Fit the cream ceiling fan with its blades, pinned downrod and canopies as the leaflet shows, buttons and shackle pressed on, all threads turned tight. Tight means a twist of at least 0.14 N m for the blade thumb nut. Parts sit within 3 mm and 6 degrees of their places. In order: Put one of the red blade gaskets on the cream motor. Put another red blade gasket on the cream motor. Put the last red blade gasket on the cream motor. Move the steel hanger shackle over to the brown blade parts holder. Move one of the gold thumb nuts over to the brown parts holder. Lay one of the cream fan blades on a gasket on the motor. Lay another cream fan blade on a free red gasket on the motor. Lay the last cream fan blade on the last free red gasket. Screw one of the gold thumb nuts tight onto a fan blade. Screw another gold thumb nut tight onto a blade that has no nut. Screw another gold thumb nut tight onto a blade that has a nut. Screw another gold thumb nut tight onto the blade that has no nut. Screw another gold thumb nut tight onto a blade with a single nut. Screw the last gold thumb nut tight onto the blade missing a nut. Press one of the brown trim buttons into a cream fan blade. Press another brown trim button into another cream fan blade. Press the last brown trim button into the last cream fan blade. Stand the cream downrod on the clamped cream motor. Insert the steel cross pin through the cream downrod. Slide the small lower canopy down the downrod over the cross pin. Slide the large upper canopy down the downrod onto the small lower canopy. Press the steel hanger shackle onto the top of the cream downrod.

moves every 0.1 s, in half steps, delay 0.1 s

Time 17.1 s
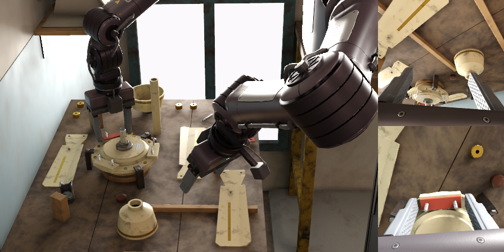C530 R449699581500600500589500545067e506594613 L503679503467587537426500433080e542585409

hold
R504486502
R505474503
R518464501499504502500
R536462497500506500509
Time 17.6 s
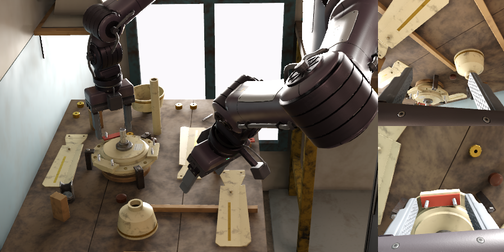C530 R449696581500600500589500545067e507593614 L503679503467587537426500433080e542585409

R565470494500510500500
R589482491500512500500e526488557
R608492490500516500500e530496557
R618498489500518500500e531506551
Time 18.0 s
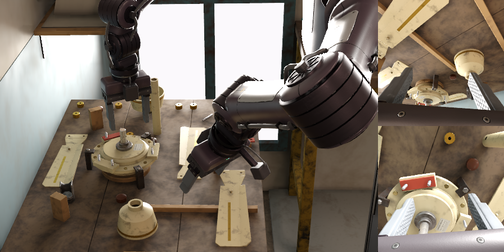C530 R462690579500600500592500538076e511589626 L503679503467587537426500433080e542585409

R621502491498518499500e531508544
R623504496499520497500
R618504505501522498500
R611504517500524500500
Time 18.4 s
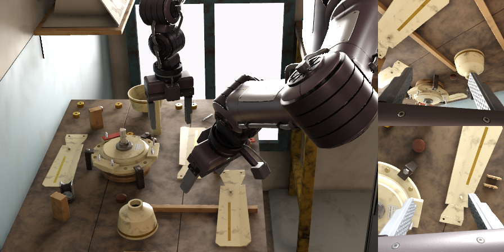C530 R489690578500600500597500524076e519590638 L503679503467587537426500433080e542585409

R608506531498524499500
R603508540498522499500
R601514541500516500500e558502545
R596518536501510498500
